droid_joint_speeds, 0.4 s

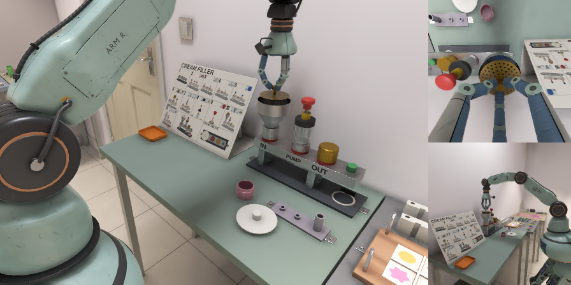R joints 22 39 56 3 78 -60, 578 -228 284, 1 0 -100, 79 61 0, 13, tips 0 -12 147, 13 8 146, -14 8 147. Torso joints 285. Base. Camera -219 -379 519, 81 35 -48, 40 -92 0

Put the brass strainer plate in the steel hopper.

[0.00, 0.02, 0.10, 0.00, -0.12, -0.01, 1.00, 0.000, 0.000, 0.000, 0.000, 0.000, 0.000, 0.000, 0.000, 0.000, 0.000, 0.000, 0.000, 0.000]
